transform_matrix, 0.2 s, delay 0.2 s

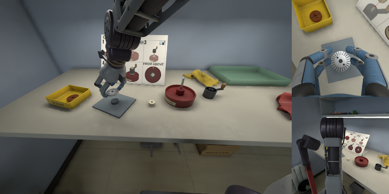R 706 369 83, 29 42 -86, 81 -59 -1, 32, tips 18 -26 145, 18 22 144, -18 34 146, -18 -33 146. Camera 336 193 317, 80 3 -60, 4 -100 0
matrix: 0.513 0.809 0.286 0.706 0.694 -0.587 0.416 0.369 0.504 -0.015 -0.863 0.083; gripper: 0.032; thumb: 0.018 -0.026 0.145; index: 0.018 0.022 0.144; middle: -0.018 0.034 0.146; ring: -0.018 -0.033 0.146

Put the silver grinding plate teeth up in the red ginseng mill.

matrix: 0.737 0.568 0.366 0.718 0.504 -0.823 0.264 0.317 0.451 -0.010 -0.892 0.157; gripper: 0.030; thumb: 0.018 -0.025 0.145; index: 0.018 0.021 0.144; middle: -0.018 0.020 0.143; ring: -0.018 -0.020 0.143
